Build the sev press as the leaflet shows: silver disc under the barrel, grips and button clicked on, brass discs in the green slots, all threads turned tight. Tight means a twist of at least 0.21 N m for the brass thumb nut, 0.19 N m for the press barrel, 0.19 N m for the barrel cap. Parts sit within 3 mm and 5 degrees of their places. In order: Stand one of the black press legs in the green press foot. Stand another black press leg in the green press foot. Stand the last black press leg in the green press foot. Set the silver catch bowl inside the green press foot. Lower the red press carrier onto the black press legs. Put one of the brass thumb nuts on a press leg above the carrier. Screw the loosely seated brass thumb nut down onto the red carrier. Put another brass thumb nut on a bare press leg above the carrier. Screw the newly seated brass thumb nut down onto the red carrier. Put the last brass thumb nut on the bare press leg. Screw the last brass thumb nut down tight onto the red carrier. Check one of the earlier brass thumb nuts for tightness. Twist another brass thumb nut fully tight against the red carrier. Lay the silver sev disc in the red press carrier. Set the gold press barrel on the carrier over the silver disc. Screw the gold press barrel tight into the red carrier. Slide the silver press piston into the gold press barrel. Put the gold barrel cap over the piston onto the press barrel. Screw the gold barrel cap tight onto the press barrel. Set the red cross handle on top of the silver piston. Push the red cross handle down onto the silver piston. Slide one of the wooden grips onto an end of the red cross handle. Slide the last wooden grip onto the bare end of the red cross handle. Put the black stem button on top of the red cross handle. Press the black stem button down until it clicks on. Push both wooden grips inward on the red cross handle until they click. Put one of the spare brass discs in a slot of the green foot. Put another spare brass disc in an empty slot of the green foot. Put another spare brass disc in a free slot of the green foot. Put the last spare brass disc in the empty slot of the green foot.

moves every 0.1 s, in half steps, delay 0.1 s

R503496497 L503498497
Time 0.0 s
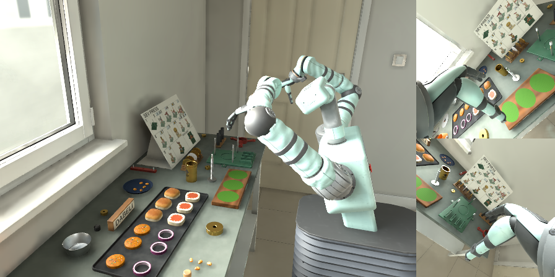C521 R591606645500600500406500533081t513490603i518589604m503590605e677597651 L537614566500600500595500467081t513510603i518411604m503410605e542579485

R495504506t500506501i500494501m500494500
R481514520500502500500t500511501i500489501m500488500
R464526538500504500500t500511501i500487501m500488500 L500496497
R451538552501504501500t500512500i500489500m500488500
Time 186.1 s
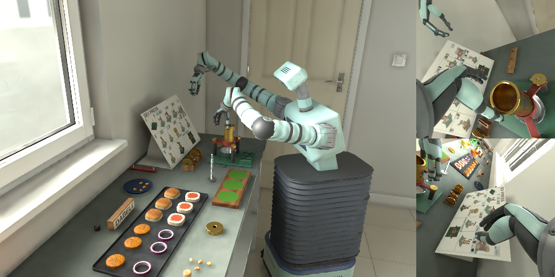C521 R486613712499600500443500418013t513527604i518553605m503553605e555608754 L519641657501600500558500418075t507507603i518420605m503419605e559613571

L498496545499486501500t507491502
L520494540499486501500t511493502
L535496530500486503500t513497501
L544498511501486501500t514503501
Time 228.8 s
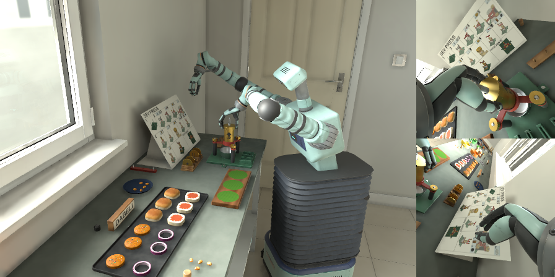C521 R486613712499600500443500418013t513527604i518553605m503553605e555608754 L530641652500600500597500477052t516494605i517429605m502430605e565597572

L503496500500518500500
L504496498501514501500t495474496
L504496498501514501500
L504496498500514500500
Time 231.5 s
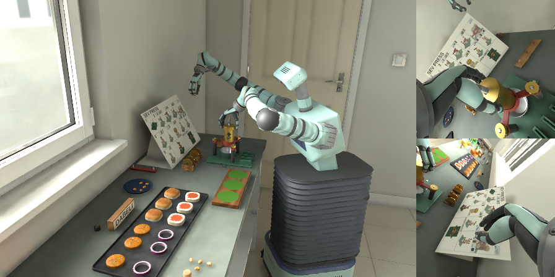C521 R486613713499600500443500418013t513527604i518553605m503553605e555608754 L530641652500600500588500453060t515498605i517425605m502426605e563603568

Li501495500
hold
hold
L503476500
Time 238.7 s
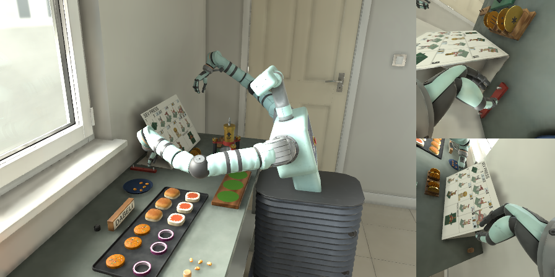C521 R493613725499600500413500450013t513527604i518553605m503553605e574608733 L436673611474596507474500403032t513483604i518439605m503439605e497643542

L468514519
L483522509
L496528502
L503528497
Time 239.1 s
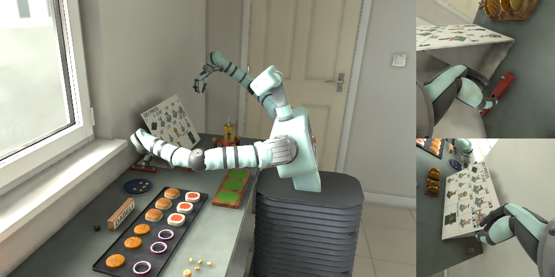C521 R493613725499600500413500450013t513527604i518553605m503553605e574608733 L430679615473596508473500404032t513483604i518439605m503439605e496643555

L503520497
L504508498500500500500
hold
hold
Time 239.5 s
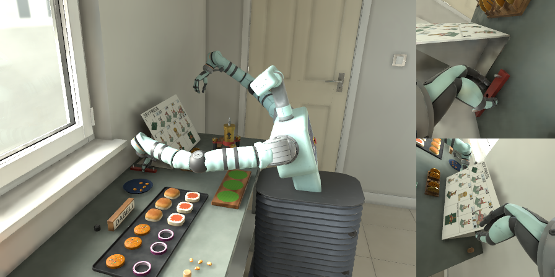C521 R493613725499600500413500450013t513527604i518553605m503553605e574608733 L430682615473596508473500404031t513483604i517439605m503439605e496644555

Lt500497500i500502500m500502500
Lt500495500i500504500m500504500
Lt500495500m500504500
Lt500495500i501505500m500504500
Lt500496500i501505500m500504500
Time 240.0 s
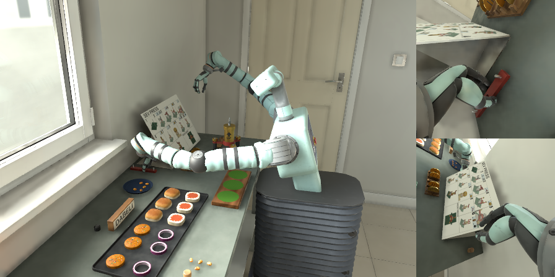C521 R493613725499600500413500450013t513527604i518553605m503553605e574608733 L430682615473596508473501404025t513479604i517440605m504442605e496644555

Lt500496500i500506500m500504500
Lt500496500i500507499m500504500
Lt500501500i500508499m500500501
Li500507500m500499500
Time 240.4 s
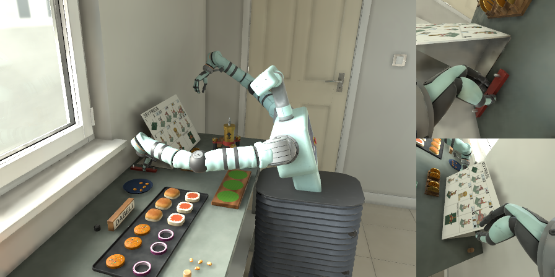C521 R493613725499600500413500450013t513527604i518553605m503553605e574608733 L430682615473596508473501404018t513475605i517444606m503446605e496644555

Lt500496499i500503499m500502499
Lt501487496i500507497m500505498
Lt502480494i500511496m500507498
Lt502479493i500513496m500507498
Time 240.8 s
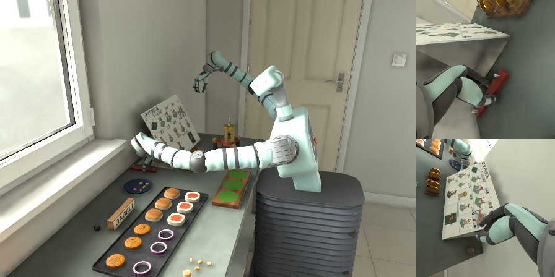C521 R493613725499600500413500450013t513527604i518553605m503553605e573608733 L430682615473596508473501404016t513474604i517446605m503446605e496644555

hold
Lt501481493i499514495m501507497
hold
hold
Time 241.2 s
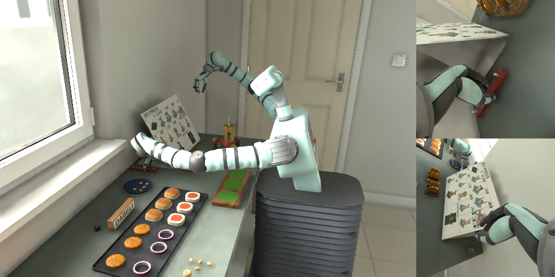C521 R493613725499600500413500450013t513527604i518553605m503553605e573608733 L430682615473596508473501404014t513473604i517446605m504447605e496644555

L503480497
L507458496
L526450487t501484495i500511497m500506498
L549454475t501487496i501509497m500503499
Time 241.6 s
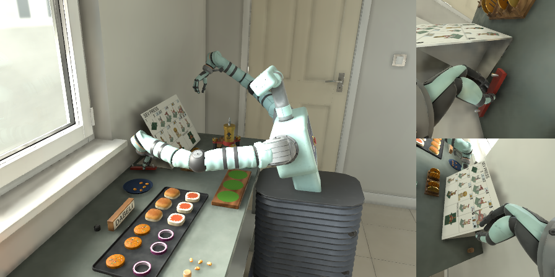C521 R493613725500600500413500450013t513527604i518553605m503553605e574608733 L431677615473596508473500404014t513473604i517446605m504448604e496643551

L570450473500496500500t502485495i500511497m500504499e510496416
L581442478500490500500t502483494i500513496m500505498
L579430498501484499500t502481493i499514495
L570418519500478497500
